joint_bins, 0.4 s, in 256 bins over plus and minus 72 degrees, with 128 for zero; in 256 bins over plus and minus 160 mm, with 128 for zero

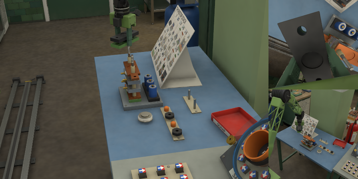R joints -13 30 109 0 40 -28, 763 162 201, 0 0 -100, 65 -76 0, 52. Torso joints 610. Base. Camera 592 -1400 793, 11 88 -46, 99 -15 -5

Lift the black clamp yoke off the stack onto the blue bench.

125 135 131 127 118 160 103 128 128 128 128
